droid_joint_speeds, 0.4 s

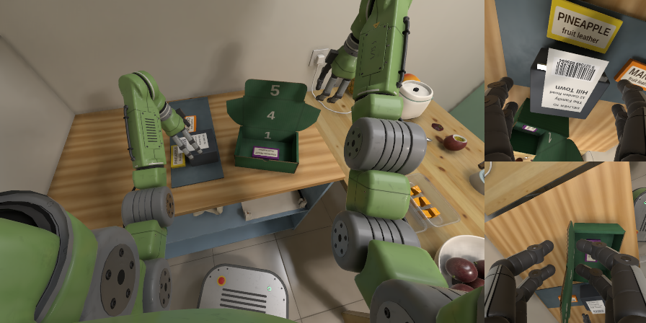R joints 2 48 60 13 129 148 -58, 672 -178 269, 14 14 -98, -99 1 -14, 28, tips 18 -22 147, 18 22 147, -18 22 146, -18 -22 147. L joints 18 -1 70 54 131 157 -43, 545 270 112, 17 -26 -95, 83 55 -1, 126, tips 19 74 147, 18 -74 146, -18 -74 146, -18 74 146. Torso joints 631. Base. Head 8 56. Camera 105 10 666, 55 8 -83, 14 -99 0

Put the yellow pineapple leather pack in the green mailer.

[0.00, 0.00, 0.01, 0.00, 0.00, 0.00, 0.00, 0.78, 0.000, 0.000, 0.000, 0.000, 0.000, 0.000, 0.000, 0.000, 0.000, 0.000, 0.000, 0.000, 0.30, 0.20, 0.04, -0.51, 0.08, -0.06, -0.80, 0.00, 0.000, 0.000, 0.000, 0.000, 0.000, 0.000, 0.000, 0.000, 0.000, 0.000, 0.000, 0.000, 0.000, 0.000, 0.000, 0.000, 0.00, 0.00]
